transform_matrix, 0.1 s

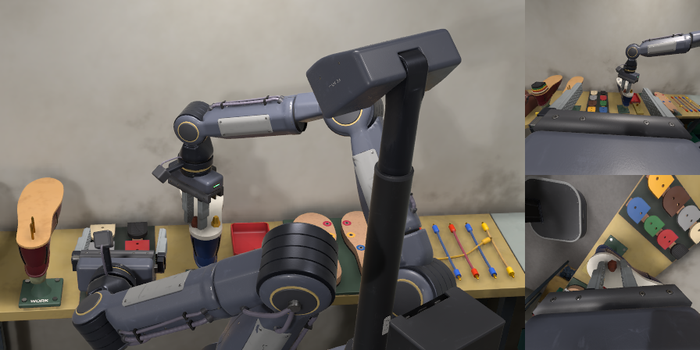R 531 -47 182, 0 0 -100, 97 22 0, 27. L 321 224 373, 81 -59 -7, -59 -81 2, 110. Base. Camera -707 751 1207, 67 -52 -53, -60 -80 4
right matrix: -0.223 0.975 -0.001 0.531 0.975 0.223 0.003 -0.047 0.003 0.000 -1.000 0.182; gripper: 0.027
left matrix: 0.067 -0.586 0.808 0.321 -0.029 -0.810 -0.585 0.224 0.997 0.016 -0.071 0.373; gripper: 0.110
base: 0.000 0.000 0.000

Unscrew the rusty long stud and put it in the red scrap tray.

right matrix: -0.211 0.978 -0.001 0.531 0.978 0.211 0.003 -0.046 0.003 0.000 -1.000 0.181; gripper: 0.000
